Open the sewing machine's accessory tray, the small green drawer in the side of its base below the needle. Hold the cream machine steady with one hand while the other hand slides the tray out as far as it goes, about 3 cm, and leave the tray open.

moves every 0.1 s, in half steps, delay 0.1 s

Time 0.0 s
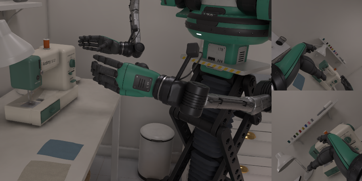C519 R450556550432504427428477566096t515488623i521606624m504606625r487607622l472604602e496495613 L490545427455497589588517545096t515512623i521394624m504394625r487393622l472396602e601566441

hold
Rm500498500
Ri498500500m500481499r500489501l500498501
Ri496500500m500456485r500458494l502476507
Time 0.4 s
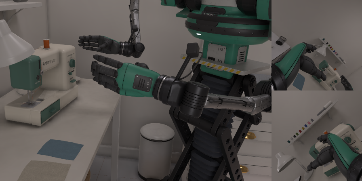C519 R450556550432504427428477566096t515488623i521606624m504601625r487604622l472604603e496495613 L490545427455497589588517545096t515512623i521394624m504394625r487393622l472396602e601566441

Ri495500500m502444462r502436467l506446496
Rm502458456r503448447l507438468
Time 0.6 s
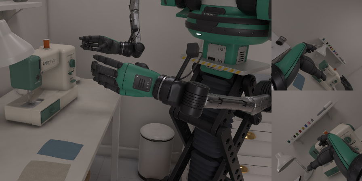C519 R450556550432504427428477566081t515488623i517606624m504562610r488563614l474578609e496495613 L490545427455497589588517545096t515512623i521394624m504394625r487393622l472396602e601566441

Ri498500500m502482468r502476456l504462454
Rl502488463
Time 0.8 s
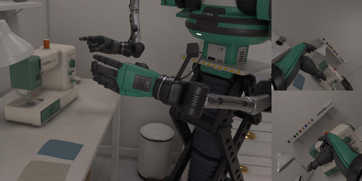C519 R450556550432504427428477566071t515488623i516604624m506544582r490539575l478538577e496495613 L490545427455497589588517545096t515512623i521394624m504394625r487393622l472396602e601566441

Rm500499494l500500484
Rm500500496r500501495l501500494
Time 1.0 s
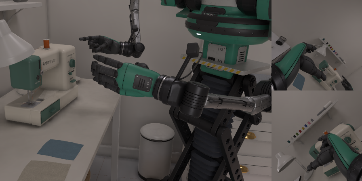C519 R450556550432504427428477566072t515488623i516605624m506544578r490539570l479539562e496495613 L490545427455497589588517545096t515512623i521394624m504394625r487393622l472396602e601566441

R501500498r500501496l501500498
R499500491502496501500
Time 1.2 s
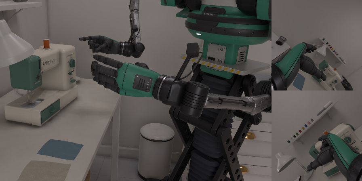C519 R450556550432504427428477566072t515488623i516605624m506544575r490540567l479539560e496495613 L490545427455497589588517545096t515512623i521394624m504394625r487393622l472396602e601566441

R494498479504492499500
R490496465508486501500
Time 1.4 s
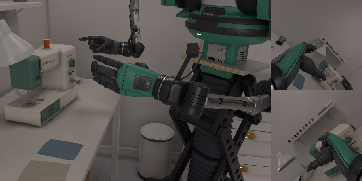C519 R449556548434505425427476564072t515488623i516605624m506544575r490540567l479539560e496495613 L490545427455497589588517545096t515512623i521394624m504394625r487393622l472396602e601566441

R489496450510478501500
R487496437515472500500
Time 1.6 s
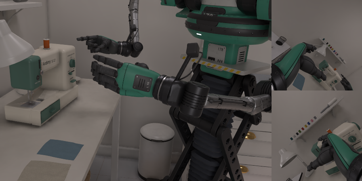C519 R448556542439507421422474557072t515488623i516605624m506544575r490540567l479539560e496494613 L490545427455497589588517545096t515512623i521394624m504394625r487393622l472396602e601566441

R488492427520468504500e503496503
R490490419527464507500e507498504
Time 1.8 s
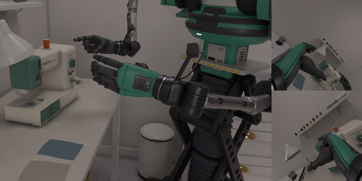C519 R447555535448512415417469546072t515488623i516605624m506544575r490540567l479539560e496494613 L490545427455497589588517545096t515512623i521394624m504394625r487393622l472396602e601566441

R496488415532460510500e509500505
R498488413537456514500e507496504
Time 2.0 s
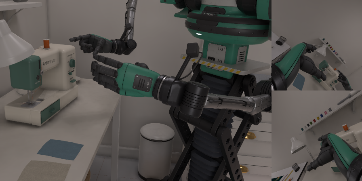C519 R447554525460520411413462531072t515488623i516606624m506544575r490540567l479539560e497494614 L490545427455497589588517545096t515512623i521394624m504394625r487393622l472396602e601566441

R502488416542454520500e507498504
R506490422546454525500e505496504
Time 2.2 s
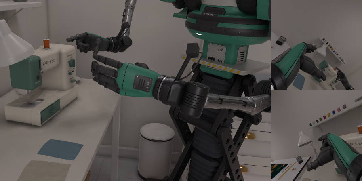C519 R447554516473531409412453510072t515488623i516606624m506544575r490540567l479539560e497494614 L490545427455497589587517545096t515512623i521394624m504394625r487393622l472396602e601566441

R507492433552454529500e507496504
R503494446559456534500e509494505
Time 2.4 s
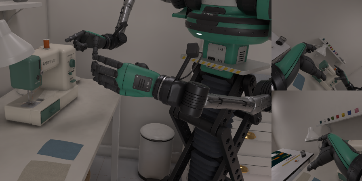C519 R449554509483545412418444487072t515488623i516606624m506544575r490540567l479539560e498494614 L490545427455497589588517545096t515512623i521394624m504394625r487393622l472396602e601566441

R498498461561460539500e510496507
R493500477562462541500e510502507
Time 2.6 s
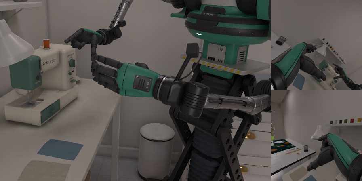C519 R449554505488561422429439463072t515488623i516606624m506544575r490540567l479539560e498494615 L490545427455497589588517545096t515512623i521394624m504394625r487393622l472396602e601566441

R483500494564466544500e510502507
R473498512564470544500e509498505
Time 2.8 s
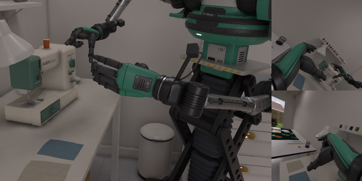C519 R447555504486575436445440442072t515488623i516606624m506544575r490540567l479539560e499494616 L490545427455497589588517545096t515512623i521394624m504394625r487393622l472396602e601566441

R464496526564476542500e504498506
R457490537561480539500e507502504
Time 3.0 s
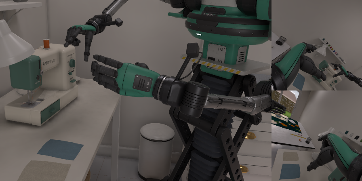C519 R443555507479586453460449424072t515488623i516606624m506544575r490540567l479539560e500494616 L490545427455497589588517545096t515512623i521394624m504394625r487393622l472396602e601566441

R454486546558486535500e508502507
R454480552555488532500e508500507
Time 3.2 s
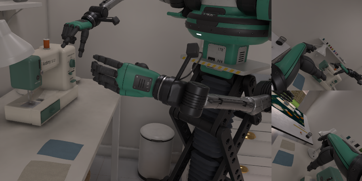C519 R438554513470591470470461413072t515488623i516606624m506544575r490540567l479539560e501494617 L490545427455497589588517545096t515512623i521394624m504394625r487393622l472396602e601566441

R453474556551492531500e504500501
R458474554546496525500e502502501
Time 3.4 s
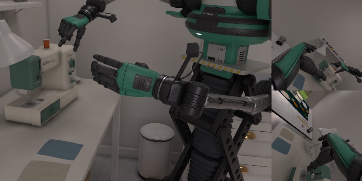C519 R433552519460591486477475406072t515488623i516606624m506544575r490540567l479539560e501494617 L490545427455497589587517545096t515512623i521394624m504394625r487393622l472396602e601566441

R463472551539498521500e502504501
R471474545532500517500e505502504
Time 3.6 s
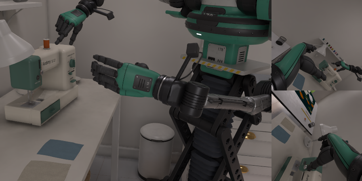C519 R428549525453588499479488403072t515488623i516606624m506544575r490540567l479539560e502495617 L490545427455497589588517545096t515512623i521394624m504394625r487393622l472396602e601566441

R478478537525502512500e503502503
R485484527518502508500
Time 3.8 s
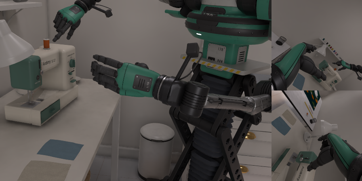C519 R426546530449586508479496402072t515488623i516606624m506544575r490540567l479539560e502495617 L490545427455497589588517545096t515512623i521394624m504394625r487393622l472396602e601566441

R491488516511500506500
R496496507
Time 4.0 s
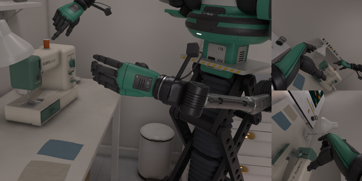C519 R424545532447584511479500402072t515488623i516606624m506544575r490540567l479539560e502495618 L490545427455497589587517545096t515512623i521394624m504394625r487393622l472396602e601566441

hold
hold
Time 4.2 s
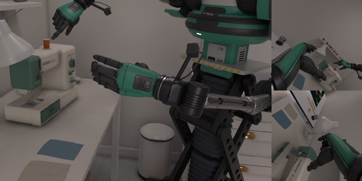C519 R424545532447584512479500402072t515488623i516606624m506544575r490540567l479539560e502495618 L490545427455497589588517545096t515512623i521394624m504394625r487393622l472396602e601566441

hold
L500498500
R502502501
R500506500e500502500 Le501508498
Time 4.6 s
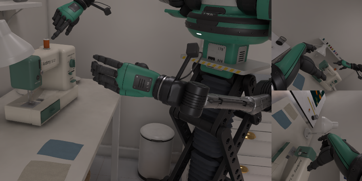C519 R424545532447584512479500402072t515488623i516606624m506544575r490540567l479539560e502495618 L490545427455497589588517545096t515512623i521394624m504394625r487393622l472396602e601566441

R500510500
R500514500e501508498 Le502516494
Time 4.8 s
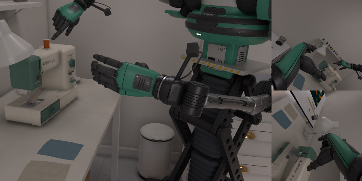C519 R424546532447584512479500402072t515488623i516606624m506544575r490540567l479539560e502495617 L490545427455497589588517545096t515512623i521394624m504394625r487393622l472396602e601567441

R500514500e501508498 L500494500e501516492
R502522501e501514498 Le501522492
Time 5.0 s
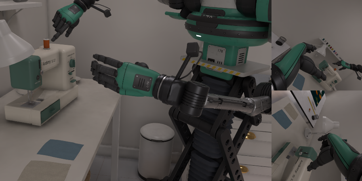C519 R424548532447584512479500402072t515488623i516606624m506544575r490540567l479539560e502496617 L490545427455497589588517545096t515512623i521394624m504394625r487393622l472396602e601569440

R501520498e501516498 Le501522492
R501524498e499518497 Le501526492
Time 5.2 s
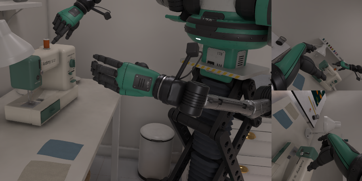C519 R424550532447584512479500402072t515488623i516606624m506544575r490540567l479539560e502497617 L490545427455497589588517545096t515512623i521394624m504394625r487393622l472396602e601571439

R500526500e501520498 Le499528489
R500530500e501524498 Le498530487
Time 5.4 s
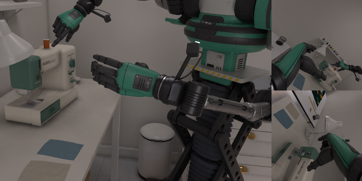C519 R424553532447584512479500402072t515488623i516606624m506544575r490540567l479539560e502499617 L490545427454497589587517545096t515512623i521394624m504394625r487393622l472396602e601574438

R500534500e501526498 Le498532487
R500536500e501528498 Le499534485
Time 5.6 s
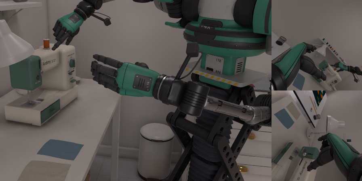C519 R424557532447584512479500402072t515488623i516606624m506544575r490540567l479539560e502502617 L490545427455497589588517545096t515512623i521394624m504394625r487393622l472396602e601577437

R500538500e501528496 Le497534484
R500540500e501530496 Le495536482
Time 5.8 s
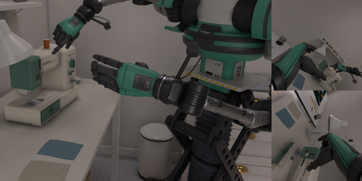C519 R424561532447584512479500402072t515488623i516606624m506544575r490540567l479539560e502505616 L490545427454497589587517545096t515512623i521394624m504394625r487393622l472396602e601581435

R500540500e501530496 L502496501e493538481
R500542500e501530496 Le494538479
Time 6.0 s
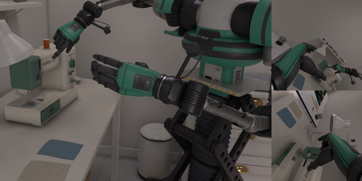C519 R424565532447584512479500402072t515488623i516606624m506544575r490540567l479539560e503508616 L490545427455497589588517545096t515512623i521394624m504394625r487393622l472396602e600585433

R500546500e500530494 Le492536479
R500546500e500530494 Le492536479
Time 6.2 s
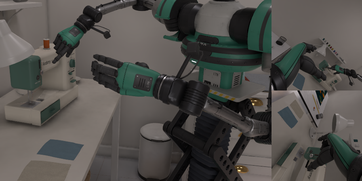C519 R424570532447584512479500402072t515488623i516606624m506544575r490540567l479539560e503511615 L490545427454497589588517545096t515512623i521394624m504394625r487393622l472396602e600588431

R500548500e500528494 Le490536478
R500548500501500498500e501528492 Le491536476
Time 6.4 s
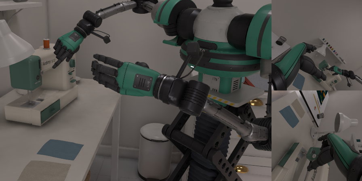C519 R424576532447584512479500402072t515488623i516606624m506544575r490540567l479539560e503514615 L490545427454497589587517545096t515512623i521394624m504394625r487393622l472396602e599592429

R500548500e501528492 Le489536475
R500546500e502530492 Le487536475
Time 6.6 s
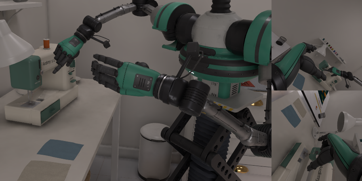C519 R424581532447584512479501402072t515488623i516606624m506544575r490540567l479539560e503517614 L490545427454497589587517545096t515512623i521394624m504394625r487393622l472396602e598596426

R500546500e502530492 Le487536475
R500544500e502528492 Le485534474
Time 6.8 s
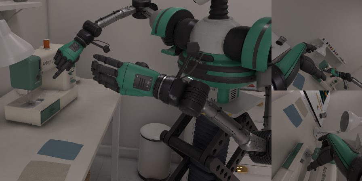C519 R424586532447584512479501402072t515488623i516606624m506544575r490540567l479539560e503521613 L490545427454497589587517545096t515512623i521394624m504394625r487393622l472396602e596600423

R500540500e503526490 Le485534474
R500540500e505526491 Le483534474
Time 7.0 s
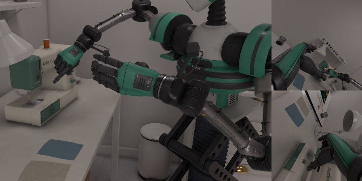C519 R424590532447584512479501402072t515488623i516606624m506544575r490540567l479539560e503523612 L490545427454497589587517545096t515512623i521394624m504394625r487393622l472396602e595603421

R500542500e506528489 L502500501e482534471
R500542500e506528489 Le480534470
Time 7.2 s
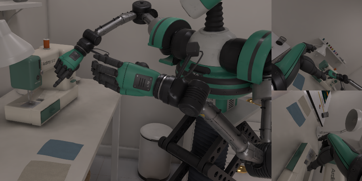C519 R424594532447584512479501402072t515488623i516606624m506544575r490540567l479539560e504526611 L490545427454497589587517545096t515512623i521394624m504394625r487393622l472396602e593607418

R500542500e506528487 Le480532470
R500540500e506528487 Le478530470
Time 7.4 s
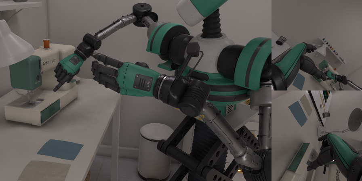C519 R424599532447584512479501402072t515488623i516606624m506544575r490540567l479539560e504529610 L490545427454497589587517545096t515512623i521394624m504394625r487393622l472396602e591610414

R500538500e508528488 L500500500e478530470
R500536500e511528487 Le476530469
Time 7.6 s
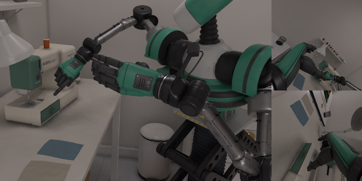C519 R424603532447584512479501402072t515488623i516606624m506544575r490540567l479539560e505532608 L490545427454497589587517545096t515512623i521394624m504394625r487393622l472396602e589613411

R500534500e513530487 Le474530469
R500532500e510528489 Le477526474
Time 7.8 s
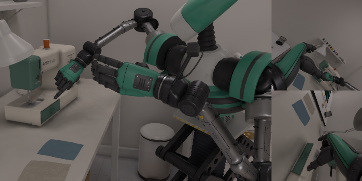C519 R424607532447584512479501402072t515488623i516606624m506544575r490540567l479539560e506535607 L490545427454497589587517545096t515512623i521394624m504394625r487393622l472396602e586616408

R500528500e507524490 L500502500e480522477
R499524502e507522492 Le483516482
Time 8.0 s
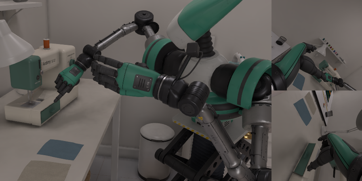C519 R424609532447584512479501402072t515488623i516606624m506544575r490540567l479539560e507538606 L490545427454497589587518545096t515512623i521394624m504394625r487393622l472396602e584619405

R501522503e506522494 Le486516485
R502520501e506518496 L502500501500500500500e487512487
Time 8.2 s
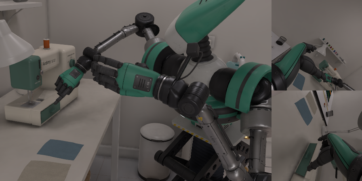C519 R424612532447584512479501402072t515488623i516606624m506544575r490540567l479539560e508540605 L490545427454497589587517545096t515512623i521394624m504394625r487393622l472396602e583620403

R500518500e504516495 L500502500e489510488
R500514500500500500500e503514497 Le490510491
